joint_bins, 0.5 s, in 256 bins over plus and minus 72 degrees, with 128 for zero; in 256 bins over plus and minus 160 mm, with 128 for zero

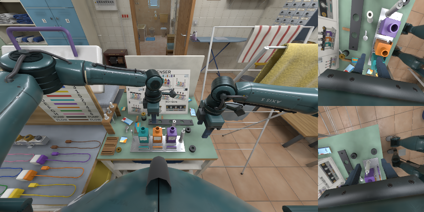R joints 88 53 -93 122 -94 87 -21, 378 -190 175, 1 0 -100, -100 -1 -1, 58. L joints 99 15 -108 91 99 -75 -17, 452 23 160, -1 1 -100, -100 0 1, 32. Torso joints 452. Base. Head 0 44. Camera 112 0 565, 72 0 -69, 0 -100 0

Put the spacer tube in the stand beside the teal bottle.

129 140 130 134 130 130 122 135 119 94 129 85 131 126 120 75 128 128 128 128 128 128
